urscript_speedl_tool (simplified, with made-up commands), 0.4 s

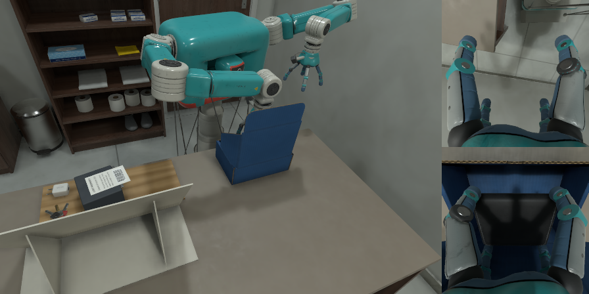R 160 590 737, 0 100 1, 92 0 -39, 121, tips 0 -67 124, 66 0 124, 0 67 124, -66 0 124. L 372 505 1032, 0 100 0, -98 0 21, 126, tips 0 73 123, 72 0 123, 0 -73 123, -73 0 123. Base. Camera 1531, 4 65 76, 100 -6 0

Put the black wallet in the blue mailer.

right: speedl(in_tool([0.000, 0.002, 0.021, 0.00, 0.00, -0.01]), a=5)
right: rq_move(41)
right: set_thumb([0.000, 0.001, 0.000])
right: set_index([0.000, 0.000, 0.000])
right: set_middle([0.000, 0.003, 0.000])
right: set_ring([0.000, 0.000, 0.000])
left: speedl(in_tool([0.000, 0.000, 0.000, 0.00, 0.00, 0.00]), a=5)
left: rq_move(0)
left: set_thumb([0.000, 0.000, 0.000])
left: set_index([0.000, 0.000, 0.000])
left: set_middle([0.000, 0.000, 0.000])
left: set_ring([0.000, 0.000, 0.000])
set_base([0.000, 0.000, 0.000])
